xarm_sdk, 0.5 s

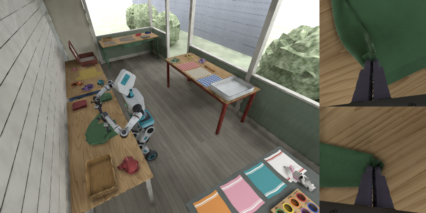R 464 -380 14, 0 0 -100, -65 -76 0, 3. L 438 146 134, 8 -10 -99, -30 -95 7, 3. Base. Camera 387 1572 1506, -32 -70 -64, -89 45 -5
right.set_servo_cartesian([463.8, -380.3, 14.4, 179.8, 0.1, -40.5])
right.set_gripper_position(22)
left.set_servo_cartesian([438.2, 146.0, 133.9, 176.1, -6.1, -16.8])
left.set_gripper_position(21)
base.move(0.0, 0.0, 0.0)

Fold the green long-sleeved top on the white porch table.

right.set_servo_cartesian([463.5, -380.5, 10.5, 179.9, 0.3, -40.4])
right.set_gripper_position(10)
left.set_servo_cartesian([429.8, 90.8, 110.7, 185.6, -4.4, -33.8])
left.set_gripper_position(5)
